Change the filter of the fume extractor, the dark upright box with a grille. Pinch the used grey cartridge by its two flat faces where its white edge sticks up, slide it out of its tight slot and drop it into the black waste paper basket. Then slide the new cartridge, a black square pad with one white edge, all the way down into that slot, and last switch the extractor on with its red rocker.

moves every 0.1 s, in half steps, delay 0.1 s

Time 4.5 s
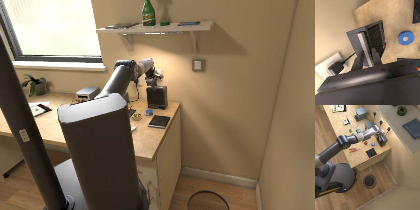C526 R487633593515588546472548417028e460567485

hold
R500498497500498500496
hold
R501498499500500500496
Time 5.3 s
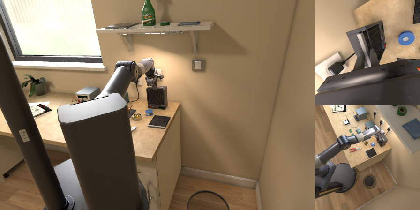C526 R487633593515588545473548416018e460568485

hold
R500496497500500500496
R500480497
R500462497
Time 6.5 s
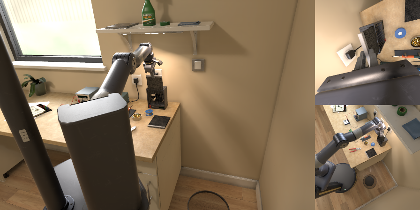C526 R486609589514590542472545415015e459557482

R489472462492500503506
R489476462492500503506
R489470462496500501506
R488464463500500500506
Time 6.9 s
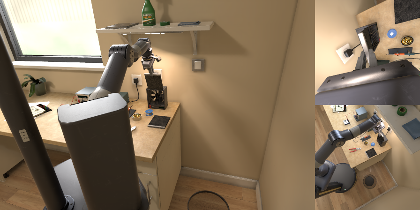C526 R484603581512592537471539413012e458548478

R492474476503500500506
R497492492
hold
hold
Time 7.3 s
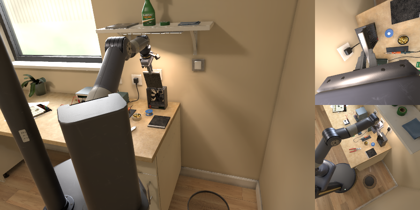C526 R482599578512592538471540413011e457539473

hold
hold
R499496496
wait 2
R500498497
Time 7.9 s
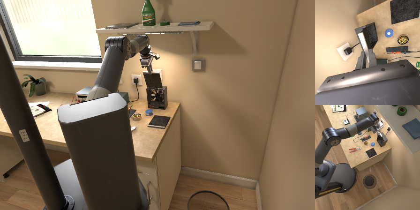C526 R482599578512592538471540413011e457539473

hold
hold
R518498456499506501500
R535500414497514503500
R546502397497518503500
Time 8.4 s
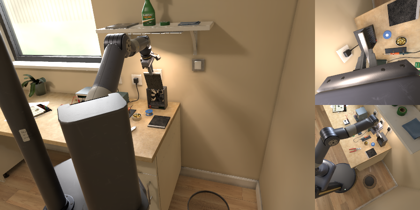C526 R485599572513592537468540414011e457535471

R551512401496518501500
R559522404494518503500
R566530405494518503500
R570538410494518503500
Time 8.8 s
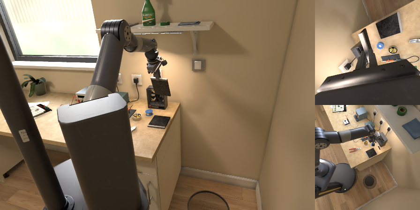C526 R497603551515593533456537418011e460522457

R576544409494520503500
R578546411496520501500
R576546412496518501500
R571550415497518503500
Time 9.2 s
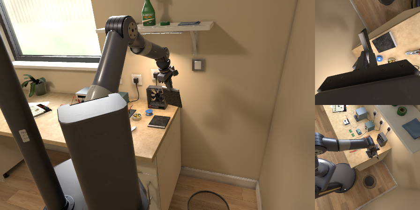C526 R516614529518595527443533425011e468518449

R568556418497518503500
R564564422496516501500
R558570425496516501500
R551576430496514501500
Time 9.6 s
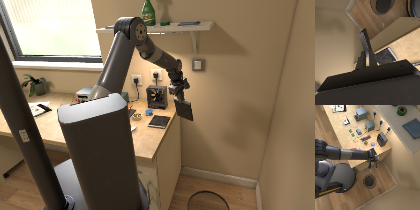C526 R528627514519595523434530431011e475520447

R547580434496514501500
R540586438499512501500
R534592441499510501500
R530600446497510500500
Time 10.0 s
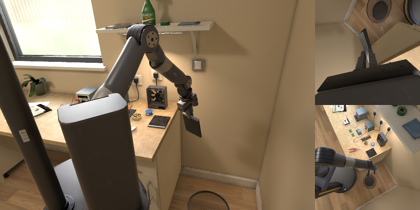C526 R538645500519596519427527437011e485526447

R526604450497510500500
R520610453499508501500
R519612454499506501500
R518614456500506500500
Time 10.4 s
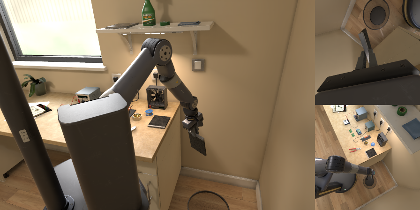C526 R545672488519597516422525442011e500544449

R515616456499506499500
R515612456497508500500
R515614456499508501500
R518614456500506500500
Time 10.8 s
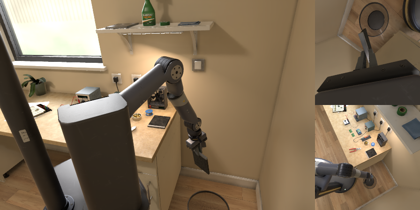C526 R548694480519597514420524446011e508558450

R518614456500506500500
R518616456499508501500
R516614457497508500500
R515612456499506499500
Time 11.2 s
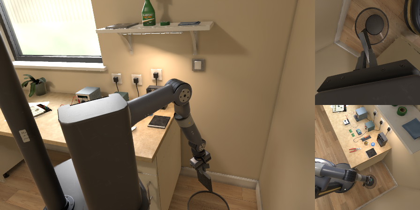C526 R552720470519597512417523450011e515581447

R515604459500506500500
R508564474500504500500
R501520493
hold
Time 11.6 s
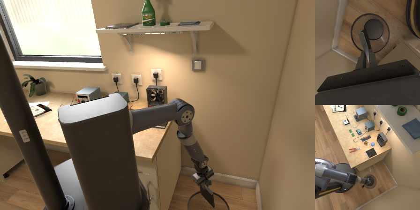C526 R555738464519597511415522452011e517602442

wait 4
R499498501
hold
hold
hold
R500498500500500500519
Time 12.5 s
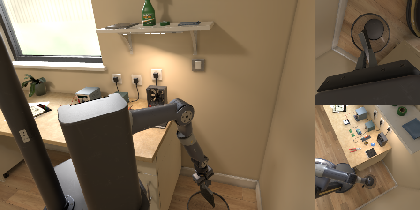C526 R555738464519597511415522452011e517602442

hold
hold
hold
hold
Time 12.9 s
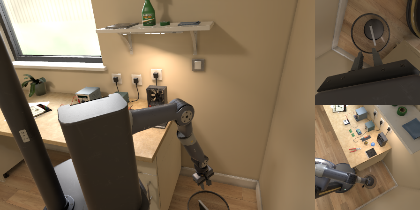C526 R555738464519597511415522452030e517602442

hold
R490476513501502501540
R477432533507506504540
R468402550510510507540
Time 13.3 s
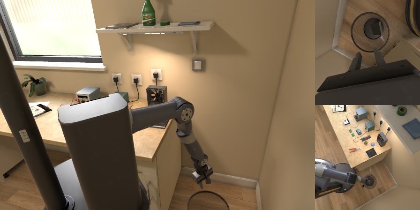C526 R553734466519598512414522454043e517600443

R464394554510510510540
R463392559510510510533
R463394556511510508500
R464394557511510508500
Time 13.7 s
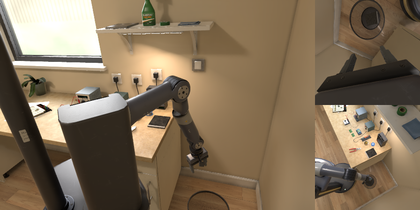C526 R545708480514597520409520463084e512573450

R466396556510510510500
R464394557510510510500
R464394554511510508500
R463398556511510508500
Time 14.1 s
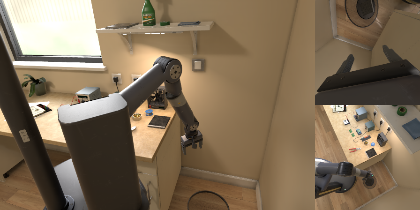C526 R537686492509596527405517472090e504554452

R460406556510508510500
R457412559510508510500
R456422557510510507500
R452430559510510507500
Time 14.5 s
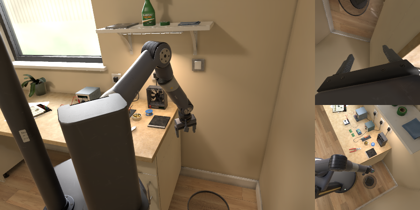C526 R528667504506594533403513480090e494540453

R447438560510508510500
R446448562510508510500
R443456562510508507500
R440464562510508507500
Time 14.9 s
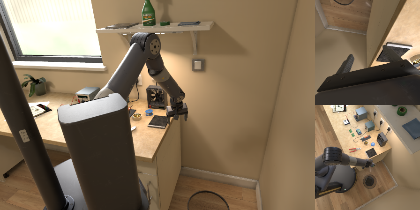C526 R518656516503592539401509486090e487534454

R435472565510510507500
R435482565510508507500
R431490566510508507500
R429496565510508507500
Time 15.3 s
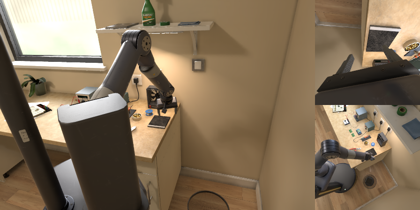C526 R502651532501589546400504494090e476532460

R426500568510508507500
R442504552506506506500
R472502523503502503500
hold
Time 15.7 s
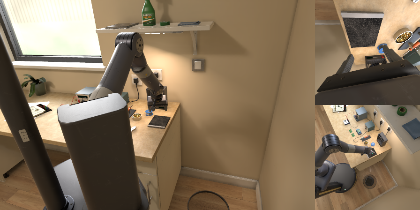C526 R490651543499587550400500499090e470534465

hold
hold
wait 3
R500500497
hold
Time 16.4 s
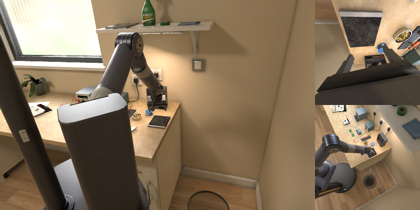C526 R490651543499586550400500499090e470535466

hold
hold
R503522500
R504548501500498500500
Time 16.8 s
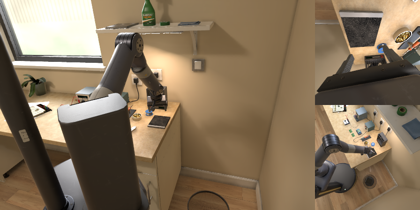C526 R490652543499586550400500499090e470535466

R504560501
R504556501501498499500
R504548501501498499500
R503542500
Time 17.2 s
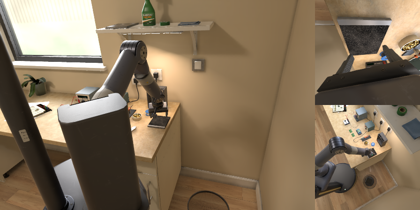C526 R491664543499586550400500497090e472543470

R501532499
R500526497500498500500
R501516496500488500500
R504516493500478500500
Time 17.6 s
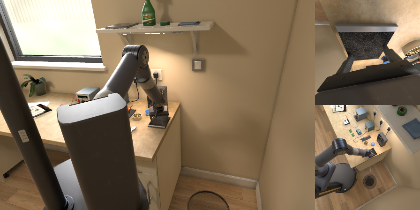C526 R492669544497586551400500494090e475549472

R507516490497474500500
R505516489497472500500
R505516489499472499500
R505516489499472499500
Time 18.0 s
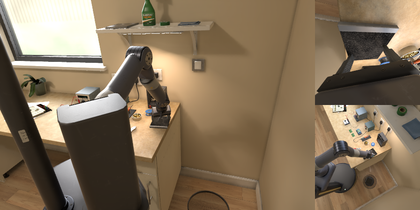C526 R494669543488585551403500476090e479550471

R505516489496472499500
R505516489496470499500
R505516489499470499500
R505516489499472499500
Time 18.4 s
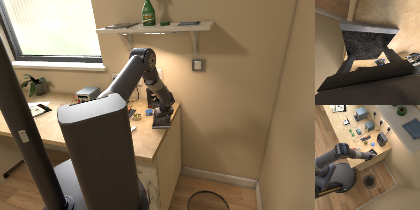C526 R495669541480586547408501460090e481552470

R505516489497472497500
R505516489497472497500
R505516486499472499500
R505516486499470499500
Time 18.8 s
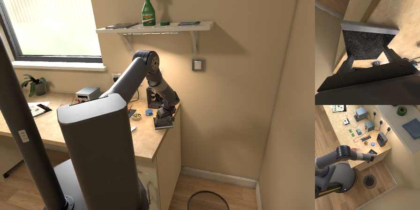C526 R497669540471586543417501444090e485554469

R505516489497470497500
R505516489497474497500
R503516491499482499500
hold
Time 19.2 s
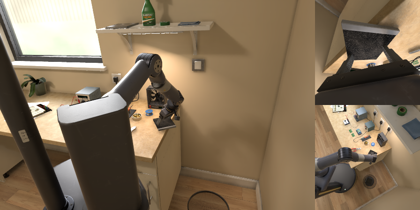C526 R499669538464586537429501430090e487557469

hold
hold
R497494494497498500500
R498474490499502504460
R504464479499512516460
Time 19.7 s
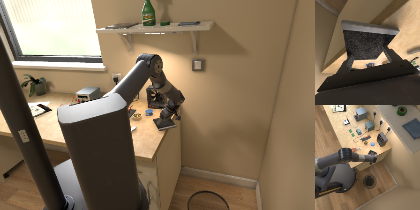C526 R499668538463586536430500429090e488556468

R509470464498522531460
R513482457499526541460
R515488453498530545460
R515490453498532545468
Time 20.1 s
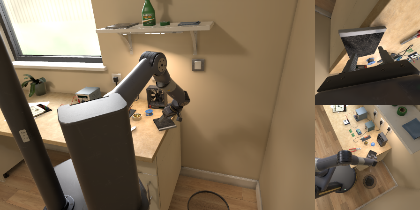C526 R501663530450575543421481442056e496556462

R516488452499532547500
R516490452499532547500
R516490454498532548500
R516492460498532548500
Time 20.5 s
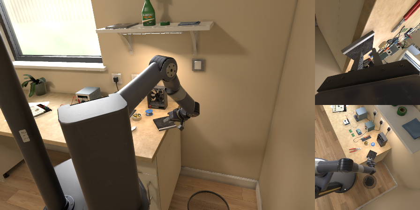C526 R505661520439556556421452462029e506560454

R515496464499530547500
R514498469499530544500
R512502476498530545500
R510508484498530545500
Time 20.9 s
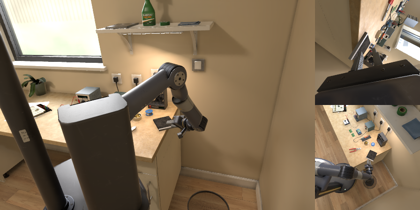C526 R508660513437537568433429477029e511565448

R508512489499530544500
R506516494499530544500
R506520500498530542500
R503526506498530542500
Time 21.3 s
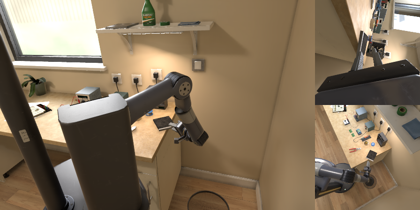C526 R511663510447515583462408492029e516577445

R502528510499532544500
R500532511499532544500
R500530511498528540500
R502518507499516524500
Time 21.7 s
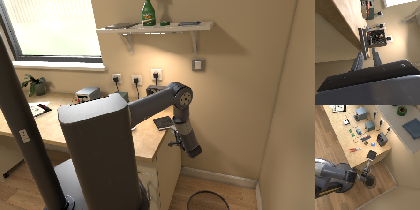C526 R511670513464501593493400498029e516588447

R500506503500506508500
hold
hold
hold
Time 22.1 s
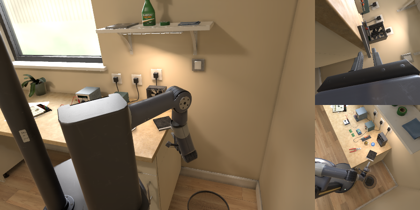C526 R512671513469499595500400499029e515590447

hold
hold
R497498500
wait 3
R493500519
R489498534
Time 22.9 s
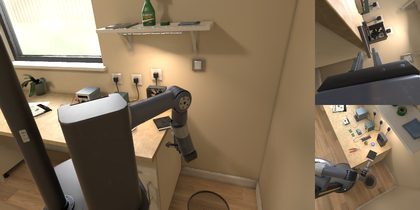C526 R511671514469499595500400499029e515590448

R487500537499500499500
R489500531
R489498526
R492498520
